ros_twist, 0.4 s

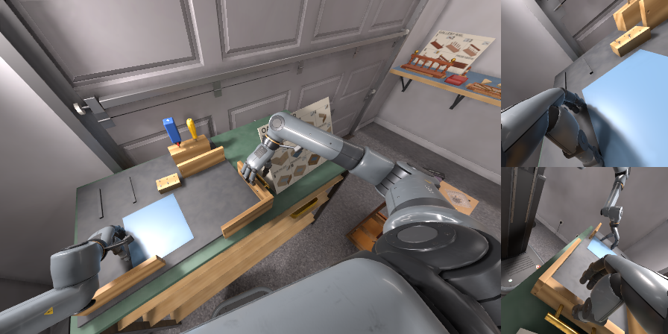R 488 -186 121, 0 0 -100, -28 96 0, 40, tips 17 19 124, 26 75 125, 6 75 125, -15 75 121. L 438 330 27, 1 0 -100, -93 -37 -1, 90, tips 16 6 124, 28 -100 125, 6 -100 124, -17 -100 121. Base. Camera 123 -26 634, 62 -22 -75, -33 -94 0

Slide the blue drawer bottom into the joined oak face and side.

right_twist: {linear: {x: 0.000, y: 0.000, z: 0.000}, angular: {x: 0.00, y: 0.00, z: 0.00}}
right_gripper: {position: 0.040}
right_thumb: {thumb_x: 0.000, thumb_y: 0.000, thumb_z: 0.000}
right_index: {index_x: 0.000, index_y: 0.000, index_z: 0.000}
right_middle: {middle_x: 0.000, middle_y: 0.000, middle_z: 0.000}
right_ring: {ring_x: 0.000, ring_y: 0.000, ring_z: 0.000}
left_twist: {linear: {x: 0.028, y: -0.117, z: 0.000}, angular: {x: 0.00, y: 0.00, z: 0.00}}
left_gripper: {position: 0.090}
left_thumb: {thumb_x: 0.001, thumb_y: 0.001, thumb_z: -0.002}
left_index: {index_x: 0.000, index_y: 0.000, index_z: 0.000}
left_middle: {middle_x: 0.000, middle_y: 0.000, middle_z: 0.000}
left_ring: {ring_x: 0.000, ring_y: 0.000, ring_z: 0.000}
cmd_vel: {linear: {x: 0.000, y: 0.000}, angular: {z: 0.000}}
